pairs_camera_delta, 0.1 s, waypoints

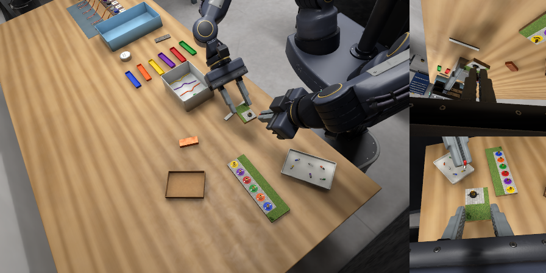R 102 -89 741, 45 89 10, -88 46 -15, 39. L 155 -52 672, -39 0 92, -53 82 -22, 4. Camera 691, -13 -54 -83

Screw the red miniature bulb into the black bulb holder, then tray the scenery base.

R: position x=+0 y=+0 z=+0 grip=-10 | L: position x=-17 y=-12 z=+14 rotation rx=-5.6 ry=-1.1 rz=+11.3 grip=-4
